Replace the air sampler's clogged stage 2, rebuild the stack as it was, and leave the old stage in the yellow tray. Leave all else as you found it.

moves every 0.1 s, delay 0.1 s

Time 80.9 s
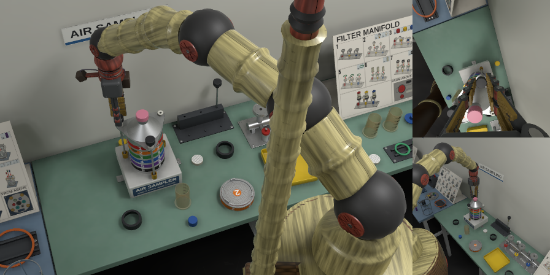C552 R437811516500600499481501598026e503683455

R502498500501442500500
R502498500502441500500
R502497500502441500500
R501497500501442501500
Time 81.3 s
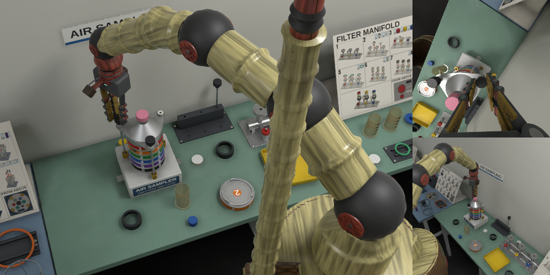C552 R437811516500600499415501552026e503683455

R501497500501442501500
R501497500501441501500
R501497500501441501500
R501497500501442500500
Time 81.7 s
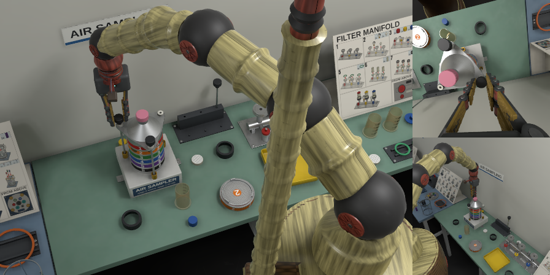C552 R437811516500600500404500472026e503683455

R501497500501442501500
R501497500501442501500
R501497500501442500500
R501497500501442500500
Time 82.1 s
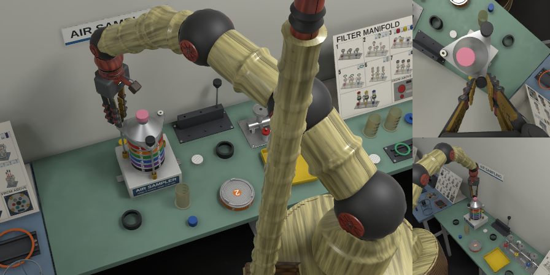C552 R437811516500600500456500410026e503683455

R501497499501442500500
R501497499501442500500
R501497499501442500500
R501497499501442500500
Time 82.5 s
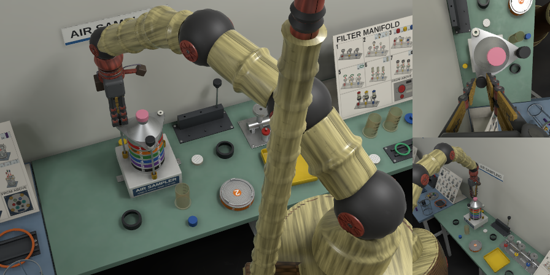C552 R437811516500600499537499407026e503683455

R501497499501442500500
R501497499501442501500
R501497499501442501500
R502497499501442501500
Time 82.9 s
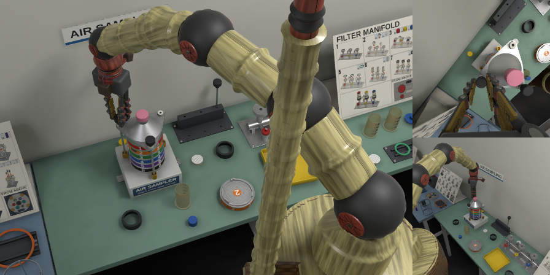C552 R437811516500600499594499465026e503683455

R502497499501442501500
R502497499501446501500
R502497499501465501500
hold
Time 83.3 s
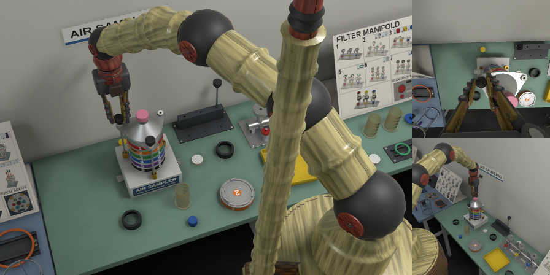C552 R437811516500600500590500545026e503683455

hold
R502497499500500500500
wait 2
R502497499500500500510
R502497499500500500508
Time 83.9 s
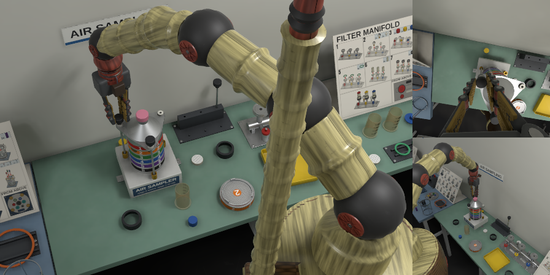C552 R437811516500600500583500556026e503683455

hold
hold
hold
hold
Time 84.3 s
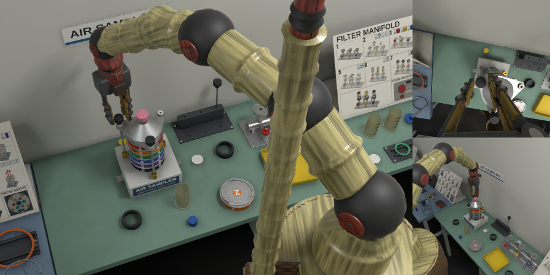C552 R438810516500600500583500556036e503683455

hold
hold
hold
R502498499500524501500
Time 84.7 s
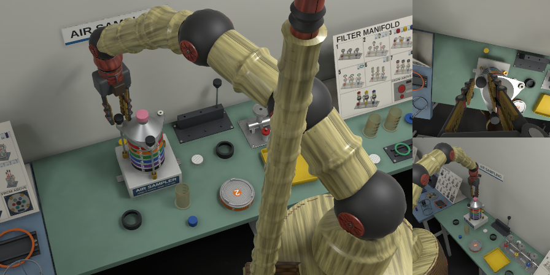C552 R437810516500600500583500556034e503683455

R501498499500547501500
R501498499500557500500
R501498498499557500500
R501498498499558500500
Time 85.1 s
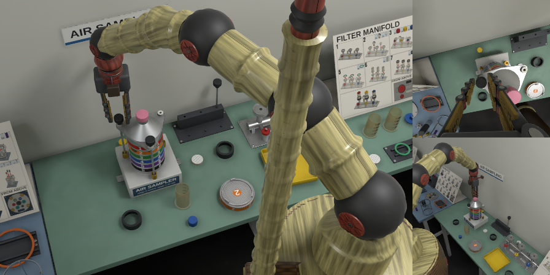C552 R437810516500600500600500506034e503683455

R502498499500558500500
R502498499500558500500
R502498498500558500500
R501498499500558500500
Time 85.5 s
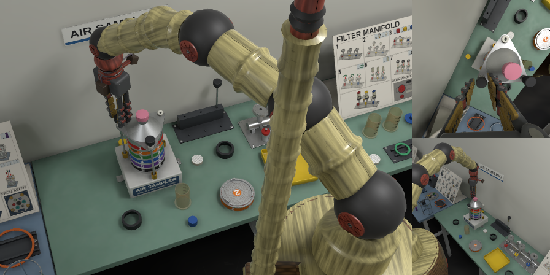C552 R437811516500600500572500430034e503683455

R501498499500558500500
R501498499500558500500
R501498498500557500500
R501498498500557501500
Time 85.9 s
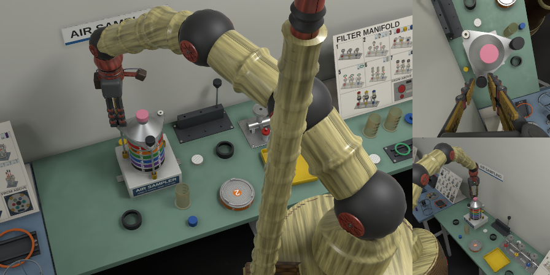C552 R437811516500600500496500400034e503683455

R502498499500558501500
R502497499499558501500
R502497499499558500500
R501498499499558500500
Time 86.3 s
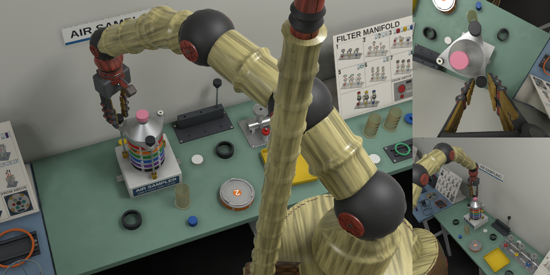C552 R437811516500600500424500435034e503683455

R501498498500558500500
R501498498500558500500
R501498498500558500500
R502498499500558500500
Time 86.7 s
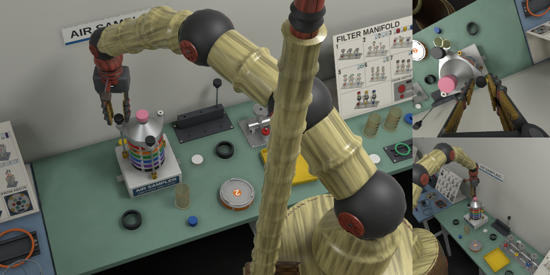C552 R437811516500600500401500513034e503683455

R502498499500557501500
R501498499500557501500
R501498498500558500500
R501498498500558500500
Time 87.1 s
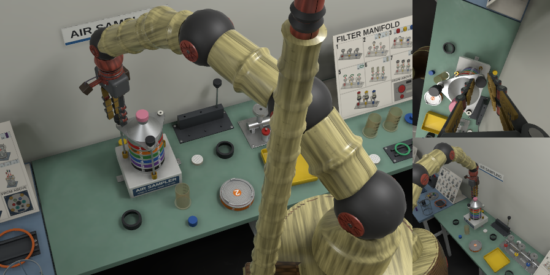C552 R437811516500600500452500587034e503683455

R501498499500558500500
R501498499500558501500
R502498499500554501500
R502498498500535500500
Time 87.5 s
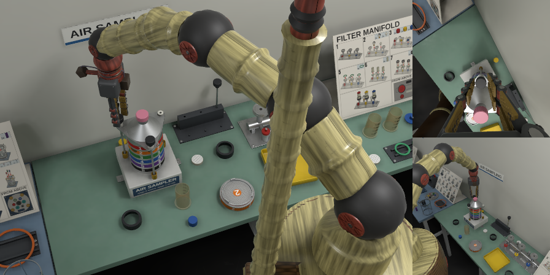C552 R437811516500600500523500597034e503683455

hold
R501497499500502500500
R501498499500500501484
hold
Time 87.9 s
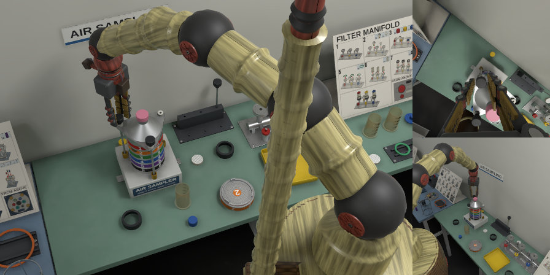C552 R437811516500600500551500586034e503683455

R502498498500499500500
hold
hold
hold
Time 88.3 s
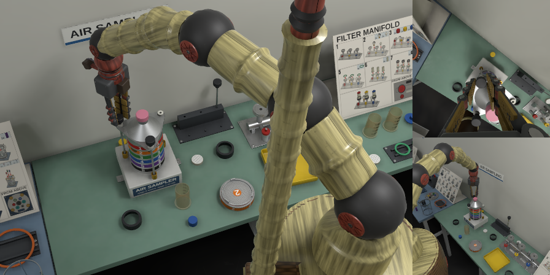C552 R437811516500600500551500586027e503683455

hold
hold
R501497499500497500500
R501497499500477500500
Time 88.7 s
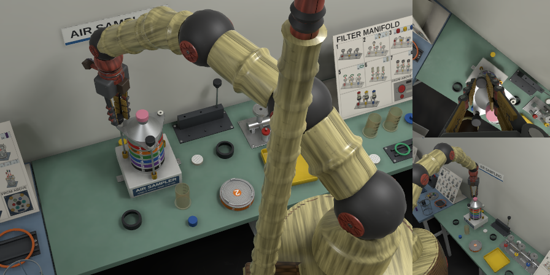C552 R437811516500600500551500586026e503683455

R501497499501456500490
R501497499501444500500
R501497499501442500500
R501497499501442500500
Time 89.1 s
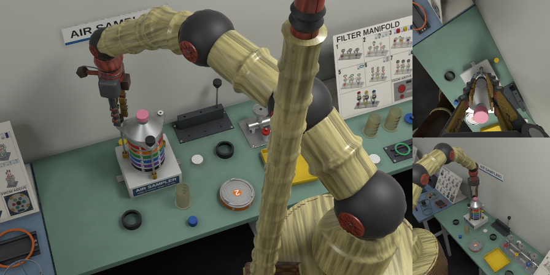C552 R437811516500600500501500600026e503683455

R501497500501442500500
R501497500501442500500
R501497500501442500500
R501497500501442501500
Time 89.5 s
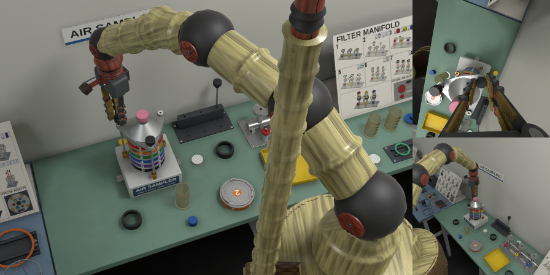C552 R437811516500600500427500568026e503683455

R501497499501442501500
R501497499501442501500
R501497499501442501500
R501497499501442501500
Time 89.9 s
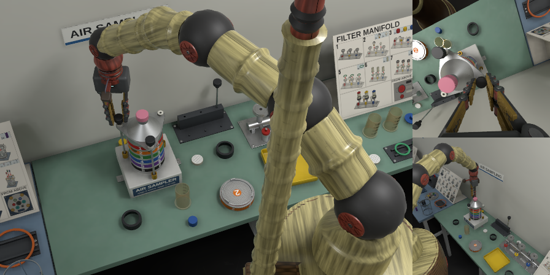C552 R437811516500600500400500491026e503683455

R501497499501442501500
R501497499501442501500
R501497499500443500500
R501497499500442500500
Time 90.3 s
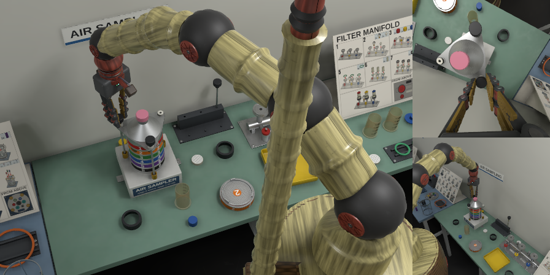C552 R437811516500600500440500420026e503683455

R501497499501442500500
R501497499501442500500
R501497499501442500500
R501497499501442500500
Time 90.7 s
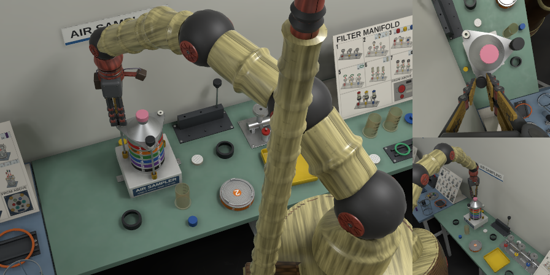C552 R437811516500600500518500402026e503683455

R501497499501442500500
R501497499501442501500
R501497499501442501500
R501497499501442501500
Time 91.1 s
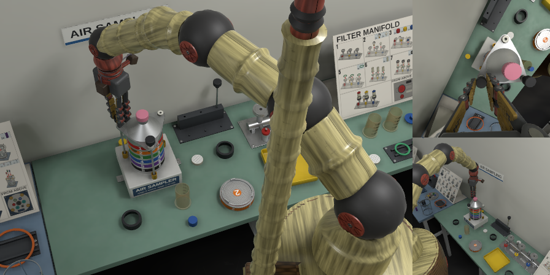C552 R437811516500600500585499447026e503683455

R501497499501442501500
R501497499501442501500
R501497499501446501510
R501497499501465501508
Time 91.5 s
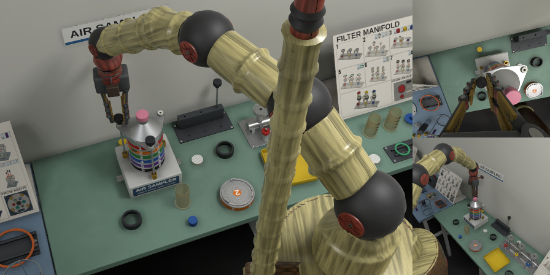C552 R437811516501600500593500537026e503683455

hold
hold
hold
R502499498500500500500
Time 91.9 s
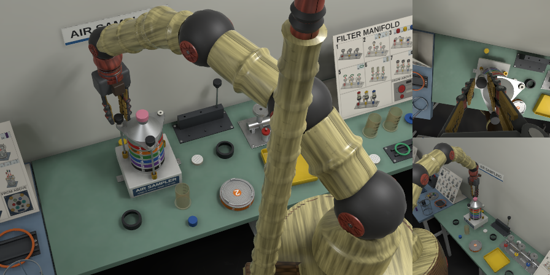C552 R437810516500600500583500556034e503683455

hold
hold
R502498498500523500500
R502498498500546500500
R502498499500557500500
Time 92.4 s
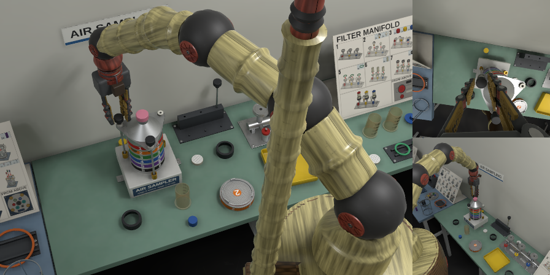C552 R437810516500600500589500546034e503683455

R501498499500558501500
R501498499500558501500
R502497498499558500500
R502497498499558500500
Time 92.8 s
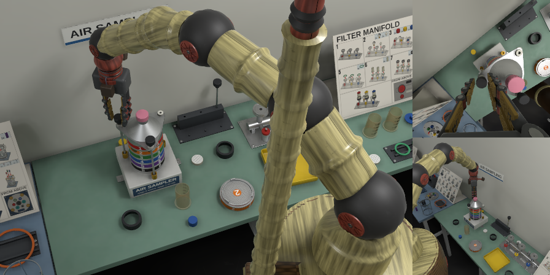C552 R437811516500600500594500466034e503683455

R501498499500558500500
R501498499500558500500
R501498499500558500500
R501498499500558500500
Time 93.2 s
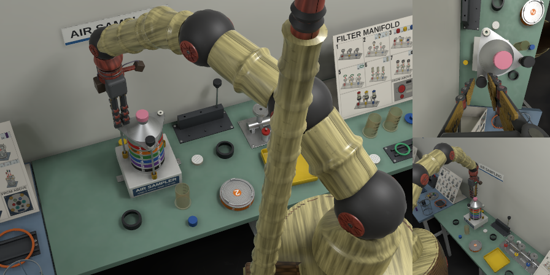C552 R437810516500600500538500407034e503683455

R502498499500558500500
R502498498500557501500
R502497498500557501500
R501497499499558500500
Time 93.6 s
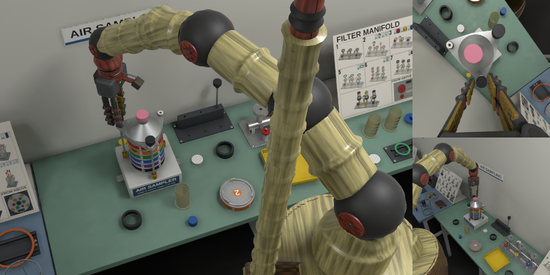C552 R437811516500600500457500410034e503683455

R501498499499558500500
R501499499500558500500
R502498499500558500500
R501497498500558501500
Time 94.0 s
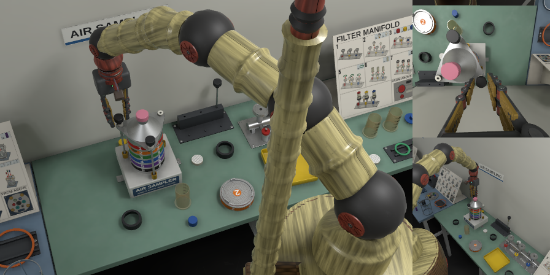C552 R437811516500600500404500471034e503683455

R502497498500558501500
R502498498500558500500
R501498499499557500500
R501498499500557500500
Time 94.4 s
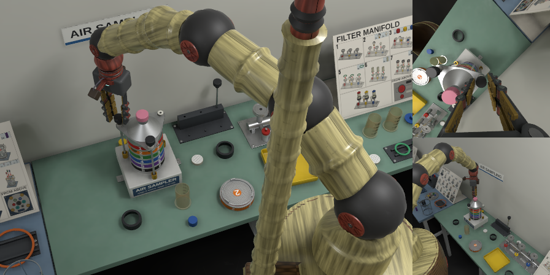C552 R437810516500600500414500552034e503683454

R501498499500558500500
R501498498500558501500
R501498498500558501500
R502497499500558500500
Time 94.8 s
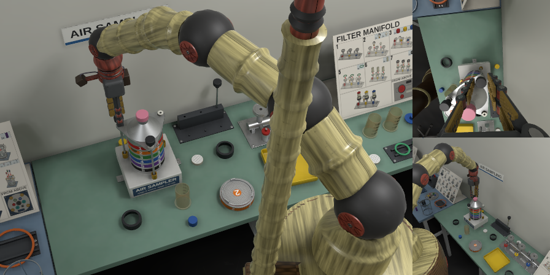C552 R437811516500600500480500598034e503683455

R502497499500554500500
R501498499500535500500
hold
hold
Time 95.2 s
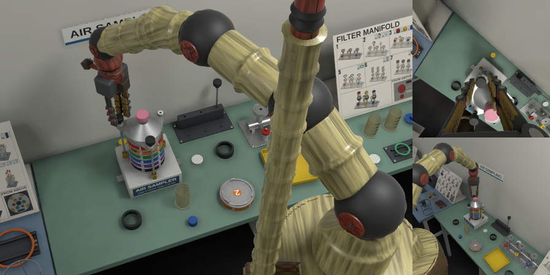C552 R437810516500600500549500587034e503683455

R501497499500500500484
hold
hold
R502498498
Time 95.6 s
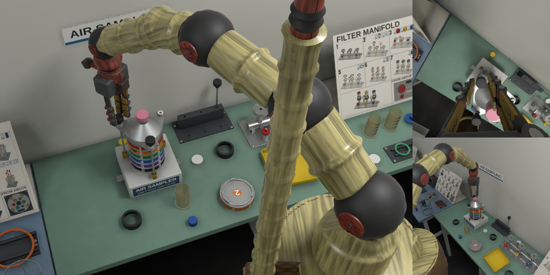C552 R437810516500600500551500586034e503683455

hold
R502498499
hold
hold
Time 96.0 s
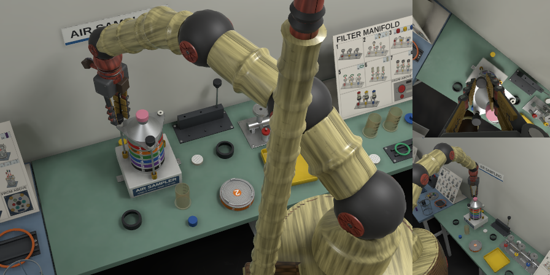C552 R437810516500600500551500586026e503683455

R502498499500496500500
R502498499500477500500
R502498499501456500500
R502498499501444500500
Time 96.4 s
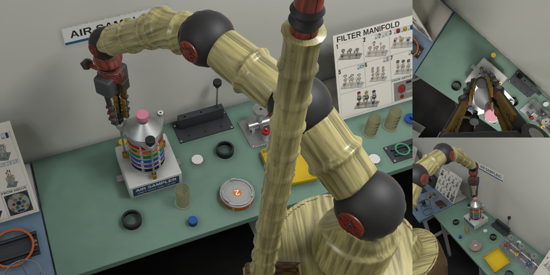C552 R437810516500600500532500595026e503683455

R502498499500441500500
R502498499501441500500
R502498500501442500500
R502498500501442500500
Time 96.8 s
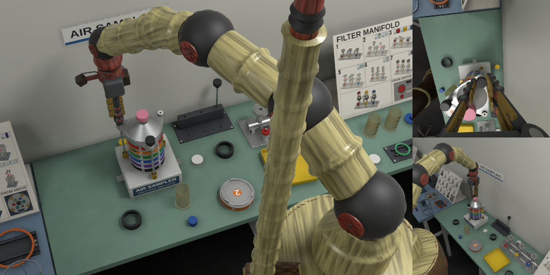C552 R437810516500600500460500592026e503683455

R502498500501441500500
R502498500501441500500
R501498500501442500500
R501498500501442500500
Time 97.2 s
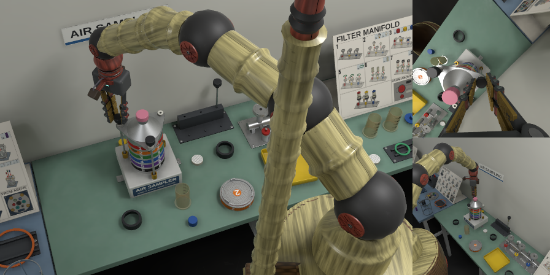C552 R437810515500600500405500533026e503683455

R501498500501445501510
R501498500501464501508
hold
R501498500501497500500
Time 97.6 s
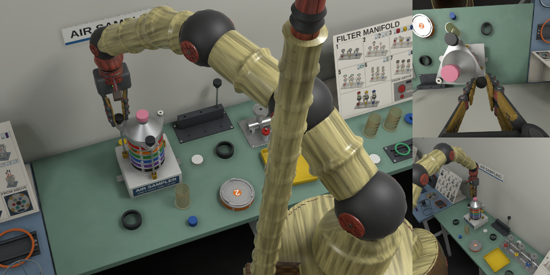C552 R437810516500600500407500463027e503683455

hold
R501497498
hold
hold
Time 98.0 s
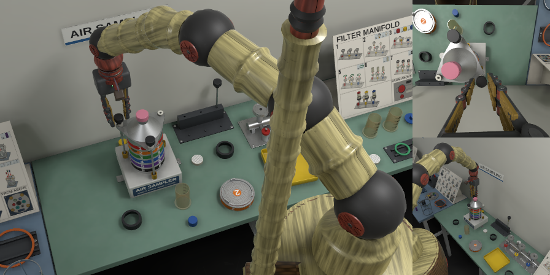C552 R437810516500600500408500461034e503683455

hold
hold
R501498499500523500500
R501498498500546500500
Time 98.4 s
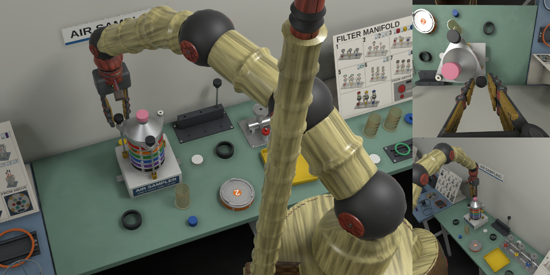C552 R437810516500600500407500463034e503683455

R501498498500557501500
R502498498500558501500
R502497499499558501500
R502498498499554500503
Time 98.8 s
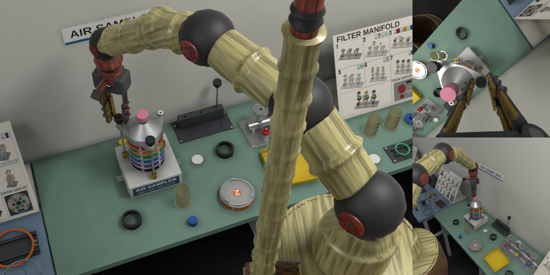C552 R437810516500600500414500551034e503683454

R501498499501537499500
R500499498503518497500
R500498498505509495500
R500498497505509493500
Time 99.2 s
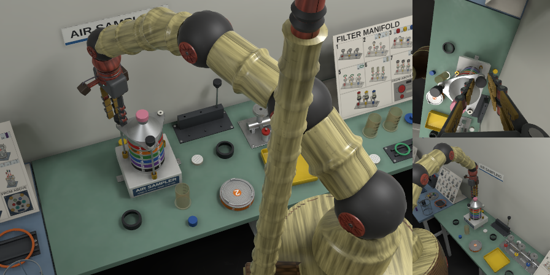C552 R437810516503600502437500578037e502683454

R500498498505509493500
R501499499504508494500
R502499499503506496500
R501498499502504497500
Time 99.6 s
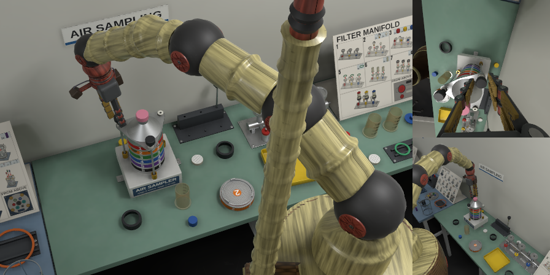C552 R437811515513599508448500585037e498686452

hold
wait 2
R502497498500500500481
hold
hold
